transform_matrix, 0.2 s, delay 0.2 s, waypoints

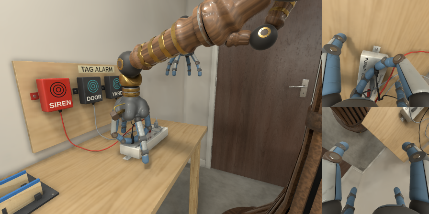R 585 44 291, 1 3 -100, 95 30 2, 195, tips 0 -110 179, 109 0 179, 0 109 179, -109 0 179. L 399 515 46, 8 -1 -100, 17 99 0, 6, tips 0 12 162, 115 0 177, 0 -14 162, -115 0 177. Base. Camera -78 767 302, 75 -62 -23, -64 -77 -1
right matrix: -0.301 0.954 0.012 0.585 0.953 0.300 0.027 0.044 0.022 0.020 -1.000 0.291; gripper: 0.195; thumb: 0.000 -0.110 0.179; index: 0.109 0.000 0.179; middle: 0.000 0.109 0.179; ring: -0.109 0.000 0.179
left matrix: -0.983 0.168 0.075 0.399 0.167 0.986 -0.011 0.515 -0.076 0.001 -0.997 0.046; gripper: 0.006; thumb: 0.000 0.012 0.162; index: 0.115 0.000 0.177; middle: 0.000 -0.014 0.162; ring: -0.115 0.000 0.177
base: 0.000 0.000 0.000

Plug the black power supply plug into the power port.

right matrix: -0.301 0.954 0.013 0.585 0.953 0.300 0.028 0.043 0.023 0.021 -1.000 0.291
left matrix: -0.982 0.169 0.085 0.399 0.168 0.986 -0.011 0.515 -0.085 0.003 -0.996 0.047; thumb: 0.000 0.013 0.162; index: 0.116 0.000 0.177; middle: 0.000 -0.015 0.162; ring: -0.116 0.000 0.177
base: -0.001 0.001 0.000
